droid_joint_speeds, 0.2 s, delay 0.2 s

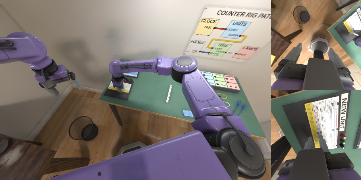R joints 93 15 73 78 -57 -90 27, 540 -27 847, 0 0 -100, 87 -50 0, 25. L joints 163 21 18 110 -7 -74 52, 460 220 1046, 0 0 -100, 10 -100 0, 94. Torso joints 714. Camera 120 -19 1419, 55 -15 -82, -27 -96 0

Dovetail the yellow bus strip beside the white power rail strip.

[-0.05, -0.02, -0.03, -0.04, -0.05, 0.06, -0.04, 0.73, -0.01, 0.00, 0.00, -0.01, 0.00, 0.00, 0.00, 0.00, 0.000]
